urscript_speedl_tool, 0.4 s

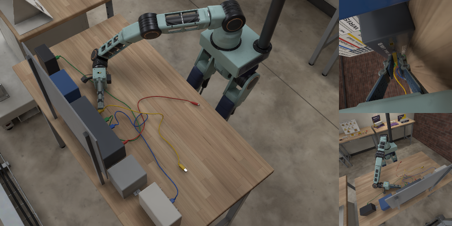R -274 1399 911, 11 7 -99, -2 100 6, 12. Base. Camera 1451, 2 85 53, 100 -3 0

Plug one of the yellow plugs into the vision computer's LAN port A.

speedl(in_tool([0.004, -0.001, 0.003, 0.00, 0.00, 0.00]), a=5)
rq_move(255)
set_base([0.000, 0.000, 0.000])
